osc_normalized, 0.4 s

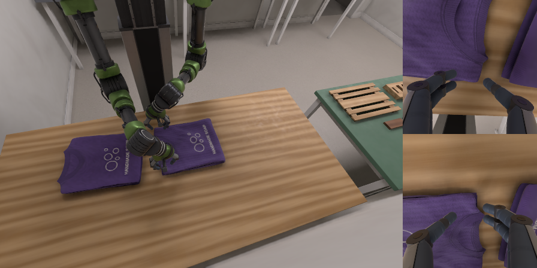R 554 -51 871, 0 -4 -100, -1 -100 4, 47, tips 0 -33 146, 12 32 146, -12 32 146. L 342 -44 871, -1 -4 -100, 0 -100 4, 48, tips 0 33 145, 12 -32 147, -12 -32 147. Base. Camera 899 -45 1663, -49 22 -84, 29 95 8

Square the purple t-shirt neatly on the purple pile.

[-0.004, 0.039, -0.016, 0.060, 0.007, 0.000, 0.24, 0.000, 0.000, 0.000, 0.000, 0.000, 0.000, 0.000, 0.000, 0.000, -0.016, 0.042, -0.015, 0.046, -0.004, 0.001, 0.24, 0.000, 0.000, 0.000, 0.000, 0.000, 0.000, 0.000, 0.000, 0.000, 0.000, 0.000, 0.000]
